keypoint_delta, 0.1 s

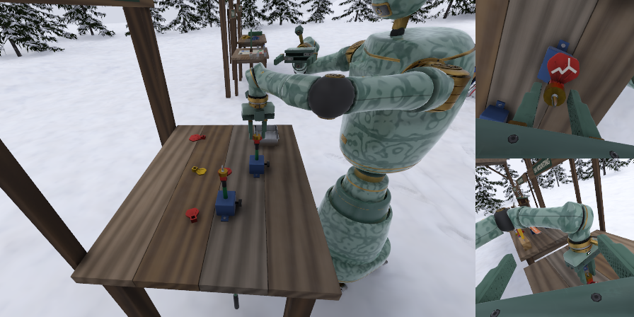R 191 155 837, -50 7 -86, -86 5 50, 110. L 57 385 714, -1 100 0, 100 1 8, 36. Base. Camera 546, -2 56 83, 100 4 0

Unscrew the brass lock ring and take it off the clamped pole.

R500500500 L499500501497500472506501526
